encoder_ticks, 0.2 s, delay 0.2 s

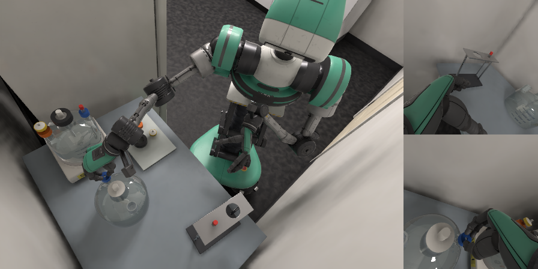R joints 66 41 -23 79 17 -103 52, 622 -446 187, 0 1 -100, 58 -81 0, 11, tips 15 33 124, 23 58 125, 6 60 125, -10 41 66, -21 39 59. L joints 31 11 -65 134 -28 -93 124, 409 -91 151, 53 -70 -48, -76 -64 9, 96, tips 15 12 123, 21 -106 124, 4 -106 125, -13 -107 122, -28 -104 102. Torso joints 208. Base. Camera 810 -165 893, -53 -3 -85, -27 95 13
2802,2510,1791,2943,2240,881,2638,11,15,33,124,23,58,125,6,60,125,-10,41,66,-21,39,59,2396,2172,1311,3567,1725,985,3458,96,15,12,123,21,-106,124,4,-106,125,-13,-107,122,-28,-104,102,208,0,0,2048

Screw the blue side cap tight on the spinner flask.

2757,2583,1842,2984,2439,1006,2354,13,15,33,125,24,62,126,6,60,125,-10,41,66,-21,39,60,2397,2172,1312,3569,1726,985,3457,96,15,12,123,21,-106,124,4,-106,125,-13,-107,122,-28,-104,102,208,0,0,2048
